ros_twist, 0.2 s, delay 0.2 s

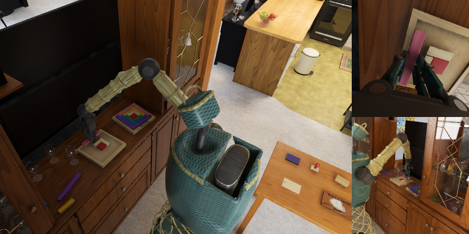R 770 66 971, 0 0 -100, -100 0 0, 23. Base. Camera -208 801 2307, 32 -64 -70, -85 -52 8

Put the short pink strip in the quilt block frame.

twist: {linear: {x: 0.001, y: 0.000, z: -0.023}, angular: {x: 0.00, y: 0.00, z: 0.00}}
gripper: {position: 0.017}
cmd_vel: {linear: {x: 0.000, y: 0.000}, angular: {z: 0.00}}
